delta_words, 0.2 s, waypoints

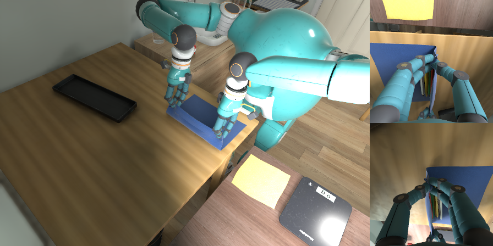R -2 558 616, -8 99 -9, 66 12 74, 0, tips 0 -9 146, 12 3 147, -12 3 148. L 147 559 485, -9 99 -10, -65 -13 -75, 0, tips 0 8 146, 12 -3 147, -12 -4 148. Base. Camera 622, 4 73 68, 100 -6 0

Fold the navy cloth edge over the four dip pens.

R right 13 down 2 away 13 tipnear 3 tipleft 2t500512495i500493497m500490496 L right 12 down 2 away 13 tipnear 3 tipleft 3t500489495i500508497m500510495 B500500500
